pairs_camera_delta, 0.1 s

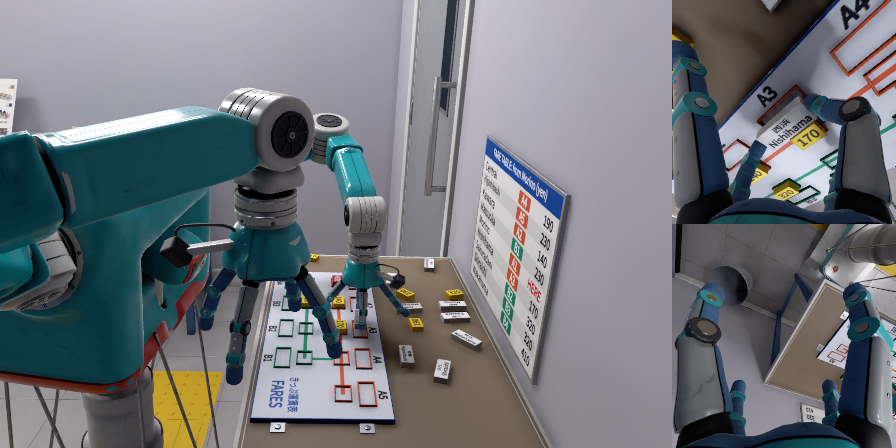R -71 114 594, -3 94 35, 32 -32 89, 126, tips 0 -73 123, 72 0 123, 0 72 123, -72 0 123. L 50 182 1146, -2 94 35, 2 35 -94, 55, tips 0 34 123, 90 0 114, 0 -34 123, -90 0 114. Base. Camera 1435, 3 -94 -35

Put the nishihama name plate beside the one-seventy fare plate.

R: position x=+0 y=+0 z=+0 index index_x=+0 index_y=+0 index_z=+0 | L: position x=+1 y=+4 z=+2 rotation rx=+0.0 ry=-0.1 rz=+0.0 grip=-14 thumb thumb_x=+0 thumb_y=-3 thumb_z=-1 index index_x=+3 index_y=+0 index_z=-3 middle middle_x=+0 middle_y=+4 middle_z=-1 ring ring_x=-3 ring_y=+0 ring_z=-3 | base forward=+0 left=+0 turn_left=+0.0
